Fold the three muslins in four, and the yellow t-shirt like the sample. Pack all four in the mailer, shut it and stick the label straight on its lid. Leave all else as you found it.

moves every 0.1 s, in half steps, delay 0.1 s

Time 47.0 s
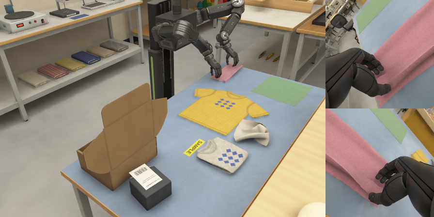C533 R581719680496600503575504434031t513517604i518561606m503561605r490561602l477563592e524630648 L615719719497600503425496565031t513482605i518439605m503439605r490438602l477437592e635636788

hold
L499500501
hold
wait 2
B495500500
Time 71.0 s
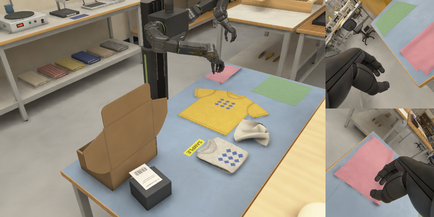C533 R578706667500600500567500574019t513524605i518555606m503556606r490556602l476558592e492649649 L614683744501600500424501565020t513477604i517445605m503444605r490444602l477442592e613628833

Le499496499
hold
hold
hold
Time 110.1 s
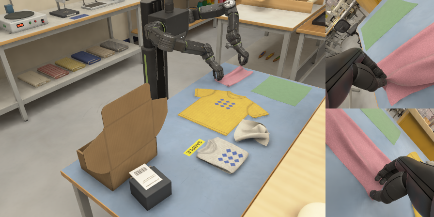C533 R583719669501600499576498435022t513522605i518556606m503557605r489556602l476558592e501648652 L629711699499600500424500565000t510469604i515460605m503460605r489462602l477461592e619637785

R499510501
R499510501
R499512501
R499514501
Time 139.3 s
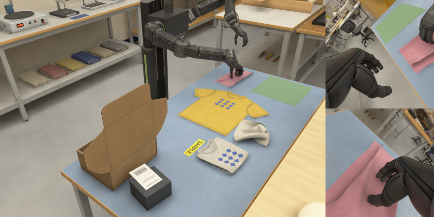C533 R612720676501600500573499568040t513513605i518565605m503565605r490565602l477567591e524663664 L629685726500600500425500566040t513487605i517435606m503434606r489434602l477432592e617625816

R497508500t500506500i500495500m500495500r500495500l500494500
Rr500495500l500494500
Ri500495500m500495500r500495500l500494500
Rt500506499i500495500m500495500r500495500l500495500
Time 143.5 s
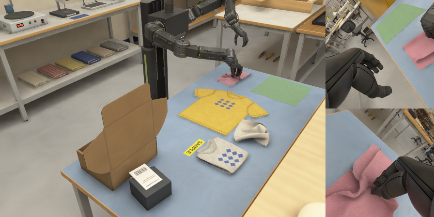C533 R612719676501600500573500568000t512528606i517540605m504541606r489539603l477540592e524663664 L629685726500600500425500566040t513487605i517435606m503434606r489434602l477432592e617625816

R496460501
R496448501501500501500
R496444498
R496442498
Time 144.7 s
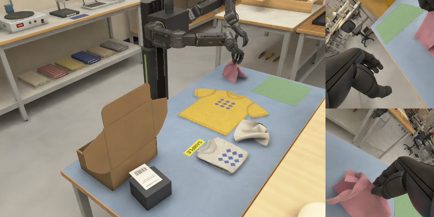C533 R611693673500600501588500548000t512528606i517540605m504541606r489538603l477540592e518647660 L629685726500600500425500566040t513487605i517435606m503434606r489434602l477432592e617625816

R496476481500532500500
R496486484500532500500
R498490486500532500500
R496494487500532500500e496476501
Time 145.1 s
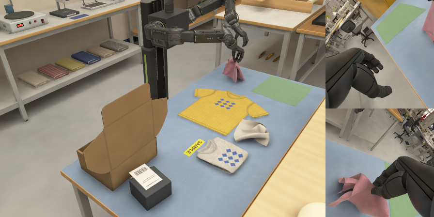C533 R611689669500600501596500529000t512529606i517540605m504541606r489538603l477540592e515642659 L629685726500600500425500566040t513487605i517435606m503434606r489434602l477432592e617625816

R498494486500532500500e496472504
R498494483500532500500
R498494483500532500500
R499494482500532500500
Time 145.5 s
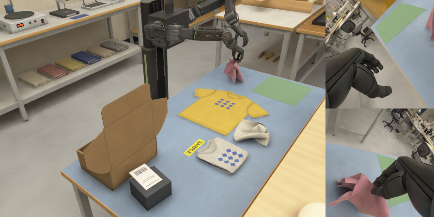C533 R611688667500600501599500511000t512529606i517540605m504542606r489538603l477540592e514637659 L629685726500600500425500566040t513487605i517435606m503434606r489434602l477432592e617625816

R499496479500532500500
R501496477499532499500
R499496476497532500500
R498496474499532501500
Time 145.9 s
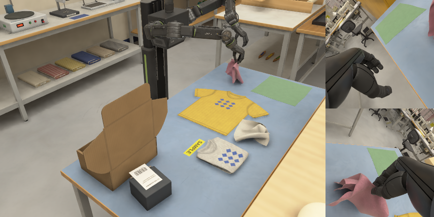C533 R611687662500600501599500489000t512529606i517540605m504542606r489538603l477540592e513634660 L629685726500600500425500566040t513487605i517435606m503434606r489434602l477432592e617625816

R499494473500532500500
R500496470500532500500
R500496470500532500500e512484513
R500496470499532501500
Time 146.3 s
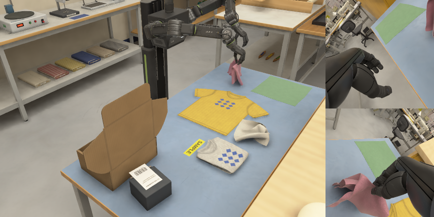C533 R611687657500600501595500469000t512529606i517540605m504542606r489538603l477540592e514631661 L629685726500600500425500566040t513487605i517435606m503434606r489434602l477432592e617625816

R501496469497532500500
R501496469499532499500
R501498469500532500500
R501498469500530500500
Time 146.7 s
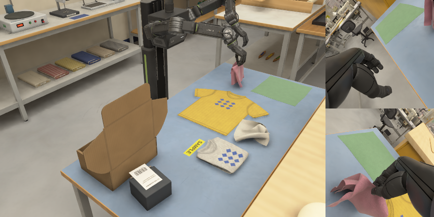C533 R612687651500600501587500451000t512529606i517540605m504542606r489538603l477540592e516629663 L629685726500600500425500566040t513487605i517435606m503434606r489434602l477432592e617625816

R501498472500528500500
R499498476499524499500
R498498483497518500500
R498498489
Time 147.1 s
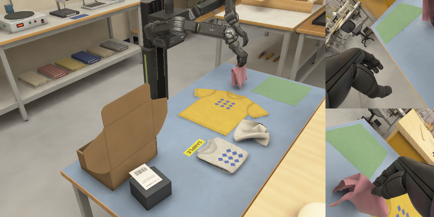C533 R612687646500600501577501437000t512529606i517540605m504542606r489538603l477540592e519629665 L629685726500600500425500566040t513487605i517435606m503434606r489434602l477432592e617625816

R497498497500504500500
R497500500
hold
hold
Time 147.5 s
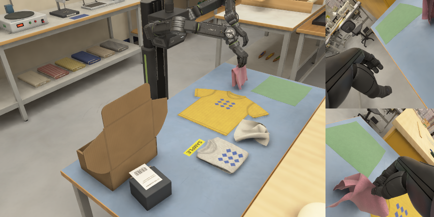C533 R612686645500600501575501434000t512529606i517540605m504542606r489538603l477540592e520629666 L629685726500600500425500566040t513487605i517435606m503434606r489434602l477432592e617625816

hold
hold
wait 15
R493500507499500499500
R488502511497500497500
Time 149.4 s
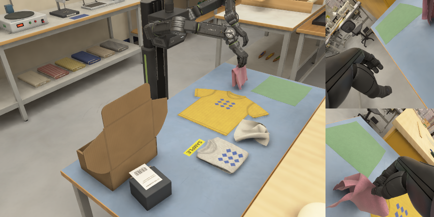C533 R612687645500600501575501434000t512529606i517540605m504542606r489538603l477540592e520629666 L629685726500600500425500566040t513487605i517435606m503434606r489434602l477432592e617625816

R481506515496500496500
R477508519496500496500
R472512523496500496500e476498486
R469514526496500496500e476498486
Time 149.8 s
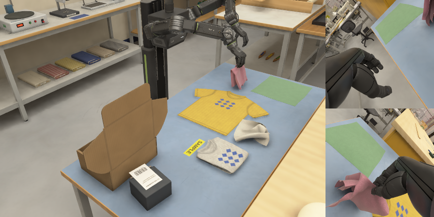C533 R610688647502600499575497434000t512529606i517540605m504542606r489538603l477540592e517627664 L629685726500600500425500566040t513487605i517435606m503434606r489434602l477432592e617625816

R469516526495500494500e476500486
R469516526495500494500e479496489
R469518526496500496500
R469518526496500496500
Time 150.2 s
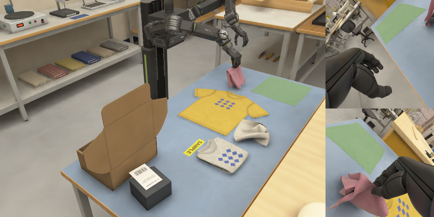C533 R605691652506600495575492435000t512529606i517540605m504542606r489538603l477540592e512626662 L629685726500600500425500566040t513487605i517435606m503434606r489434602l477432592e617625816

R468520524496500496500e482510487
R470520523e481522482
R471520525497500497500
R472522523497500497500
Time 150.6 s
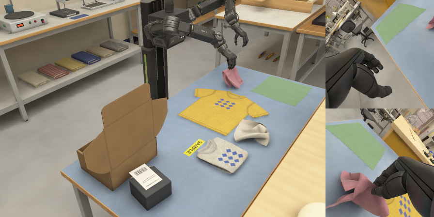C533 R600694656509599492575489435000t512529606i517540605m504542606r489538603l477540592e508627660 L629685726500600500425500566040t513487605i517435606m503434606r489434602l477432592e617625816

R471522525496500496500
R471522525496500496500
R471520525496500496500
R472520523497500497500
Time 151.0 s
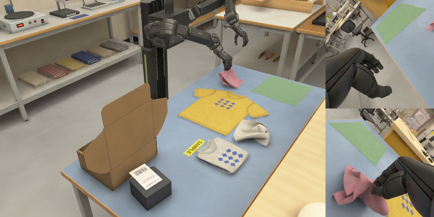C533 R595698660511599490575485435000t512529605i517540605m504542606r489538603l477540592e506630658 L629685726500600500425500566040t513487605i517435606m503434606r489434602l477432592e617625816

R472522523499500496500
R471524525497500497500
R471522525497500497500
R472522523497500497500e496506496
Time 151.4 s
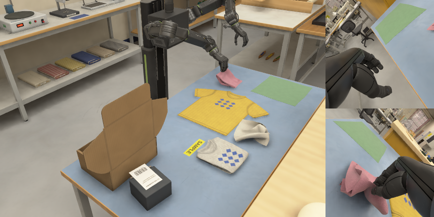C533 R591702665514598488574482435000t512529605i517540605m504542606r489538603l477540592e504632656 L629685726500600500425500566040t513487605i517435606m503434606r489434602l477432592e617625816

R472522523497500497500
R472522523497500497500
R472522523
R472522523497500497500
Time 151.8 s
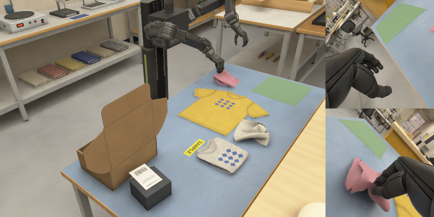C533 R586707669516598486574479436000t512529605i517540605m504542606r489538603l477540592e503634655 L629685726500600500425500566040t513487605i517435606m503434606r489434602l477432592e617625816

R471522525497500497500
R471522525497500497500
R471522525497500497500
R471520525e504512499
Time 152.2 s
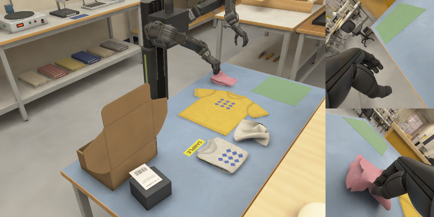C533 R581711673517597485573477436000t512529605i517540605m504542606r489538603l477540592e503637654 L629685726500600500425500566040t513487605i517435606m503434606r489434602l477432592e617625816

R471520525e504512499
R471518525499500499500e504510499
R472516523e506508500
R474514522e507502502
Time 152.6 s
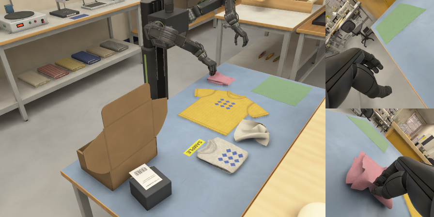C533 R576714677519597483573475436000t512529605i517540605m504542606r489538603l477540592e503639654 L629685726500600500425500566040t513487605i517435606m503434606r489434602l477432592e617625816

R478510518e508500503
R483508514e507502502
R490504510499500499500e506502500
hold
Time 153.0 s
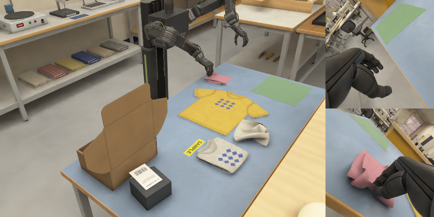C533 R572717680519597483573475436000t512529605i517540605m504542606r489538603l477540592e505640654 L629685726500600500425500566040t513487605i517435606m503434606r489434602l477432592e617625816

hold
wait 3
R496500501t502519493i500493497m500495497r500501500l499501500
R494500503501500501500t502507497i501504501m499505500r499510501l497509502
R493500504t501492499i501518502m499518501r499518501l498519502
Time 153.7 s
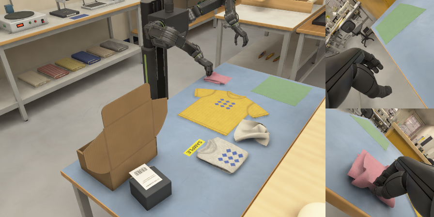C533 R572717681519597483573474437000t512529605i517540605m504542606r489539602l477540592e505640654 L629685726500600500425500566040t513487605i517435606m503434606r489434602l477432592e617625816

R493498504501500501500t501485499i500525501m500519500r499523501l500523500
R491498505501500501500t500483500i499521499m500513499r501515499
R493498507m500509499r501508499l502508499
R493498507501500501500t500496500i500504499r501505499l501505499
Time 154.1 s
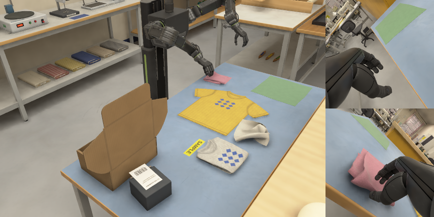C533 R571717681518597484573475436031t513517605i518562606m503560606r489561603l475563593e505640654 L629685726500600500425500566040t513487605i517435606m503434606r489434602l477432592e617625816

R494498505l501503499
R493498504503500503500
R493498504
hold
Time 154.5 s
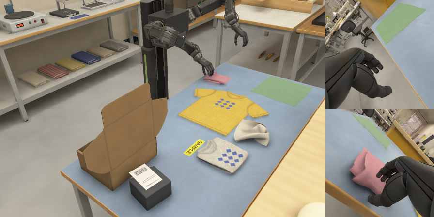C533 R570717682517597485573477436040t513513604i518566605m503565605r490566602l477567592e504640654 L629685726500600500425500566040t513487605i517435606m503434606r489434602l477432592e617625816

hold
R497500503
hold
hold
R499486499504500502500
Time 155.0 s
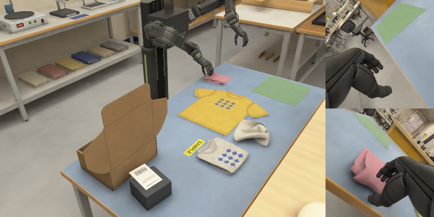C533 R569717683517597485574478436040t513513604i518566605m503565605r490566602l477567592e504640654 L629685726500600500425500566040t513487605i517435606m503434606r489434602l477432592e617625816

R497470497505500506500
R497452494507500507500e474456502
R496440493508500509500e469448505
R494432481511500512500e452444504
